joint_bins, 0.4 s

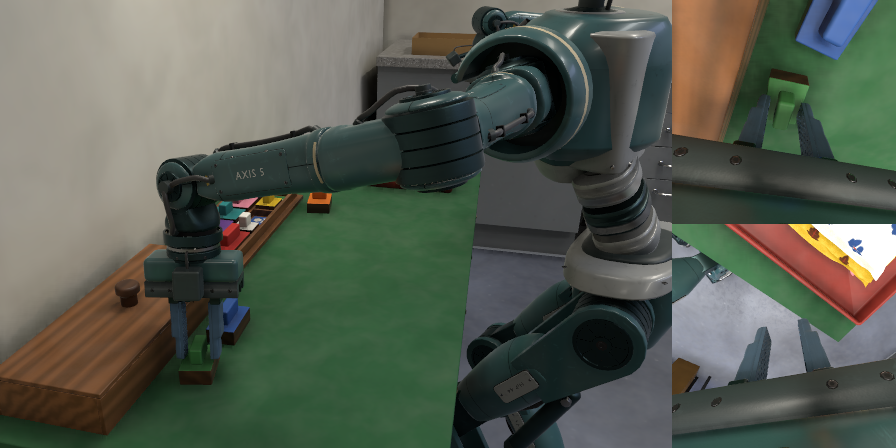R joints 97 82 -90 130 -84 95 -21, 328 -324 140, 0 1 -100, 93 -36 0, 31. L joints 68 101 -85 95 84 -78 -60, 275 620 36, -10 14 -99, -82 -57 0, 31. Torso joints 314. Base. Camera -250 1059 490, 54 -75 -40, -81 -58 0

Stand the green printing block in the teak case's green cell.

128 128 128 128 128 128 128 72 128 128 128 128 128 128 128 0 128 128 128 128
